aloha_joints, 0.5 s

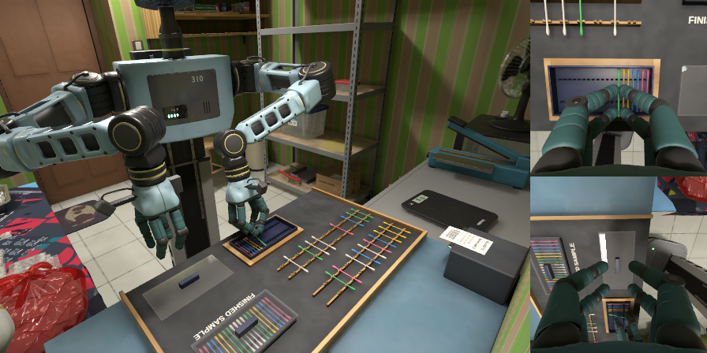R joints 74 45 -71 99 -100 99 40, 490 -192 145, 0 0 -100, -98 -21 0, 26, tips 19 -21 131, 19 21 131, -19 21 131, -19 -21 131. L joints 92 19 -111 108 -111 74 17, 433 25 56, 28 6 -96, 21 -98 0, 0, tips 19 7 131, 19 -7 130, -19 -8 131, -19 9 131. Torso joints 713. Base. Camera 986 -249 492, -78 45 -43, 51 86 -4
[1.613, 0.324, -1.934, 1.886, -1.943, 1.300, 0.302, 0.00, 0.019, 0.007, 0.131, 0.019, -0.007, 0.130, -0.019, -0.008, 0.131, -0.019, 0.009, 0.131, 1.300, 0.780, -1.243, 1.727, -1.742, 1.732, 0.692, 0.23, 0.019, -0.021, 0.131, 0.019, 0.021, 0.131, -0.019, 0.021, 0.131, -0.019, -0.021, 0.131, 0.713, 0.000, 0.000, 0.000]

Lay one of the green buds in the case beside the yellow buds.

[1.590, 0.314, -1.951, 1.865, -1.967, 1.279, 0.297, 0.05, 0.019, 0.012, 0.132, 0.019, -0.013, 0.131, -0.019, -0.012, 0.131, -0.019, 0.012, 0.131, 1.300, 0.780, -1.243, 1.727, -1.742, 1.732, 0.692, 0.24, 0.019, -0.021, 0.131, 0.019, 0.021, 0.131, -0.019, 0.021, 0.131, -0.019, -0.021, 0.131, 0.713, 0.000, 0.000, 0.000]
